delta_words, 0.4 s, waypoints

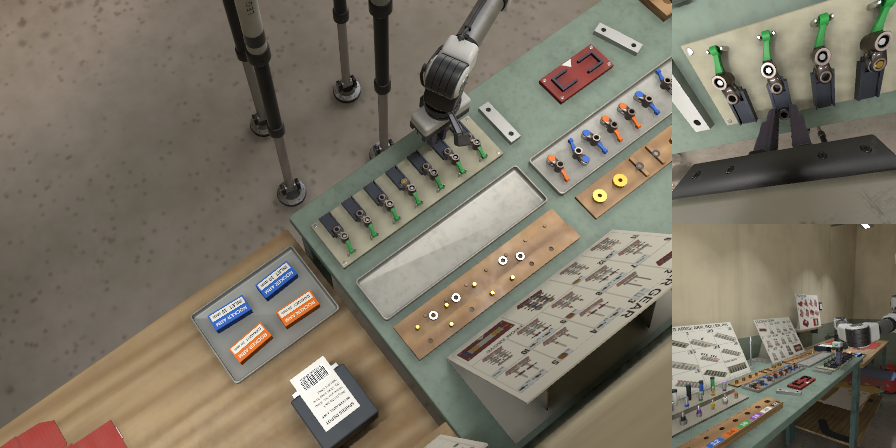R 132 1349 731, -1 100 0, -81 0 -59, 16. Base. Camera 2236, -5 93 37, 100 5 0

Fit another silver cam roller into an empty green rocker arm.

R right 2 down 2 near 3 close 3 B500500500
